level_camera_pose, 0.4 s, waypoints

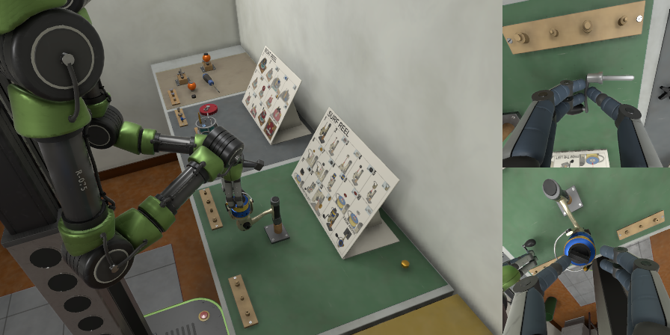R -115 728 786, 0 100 0, -4 0 -100, 42, tips 0 -31 146, 12 28 146, -12 28 146. L -165 889 1001, 1 100 -1, -8 1 100, 1, tips 0 9 145, 12 -9 146, -12 -8 146. Base. Camera 1725, -6 62 78, 99 10 0
R471682446500600500496500400042t500500500i500500500m500500500 L459722500501600499492501600001t500500500i500500500m500500500 B500500500

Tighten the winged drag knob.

R473682446500600500496500400042t500501499m500501501 L459722500501600499492501600000t500493497i500507497m500508496
